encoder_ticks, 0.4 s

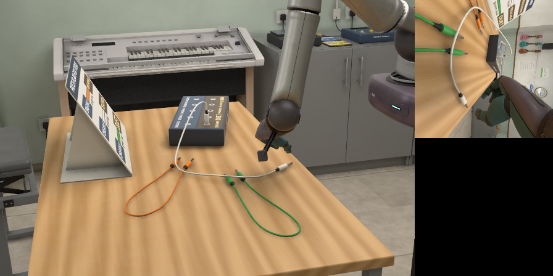R joints -4 56 11 107 115 -72 -73, 387 -85 67, -61 -40 -68, 54 -84 1, 14, tips 15 26 124, 15 68 125, 7 44 74, -10 40 66, -22 39 59. Torso joints 761. Base. Camera 872 1288 615, -19 -92 -34, -98 21 -3
2007,2689,2170,3269,3360,1229,1213,14,15,26,124,15,68,125,7,44,74,-10,40,66,-22,39,59,761,0,0,2048

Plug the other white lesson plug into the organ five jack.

1995,2728,2156,3253,3352,1251,1228,14,15,27,124,15,67,125,6,44,75,-10,40,66,-22,39,59,761,0,0,2048
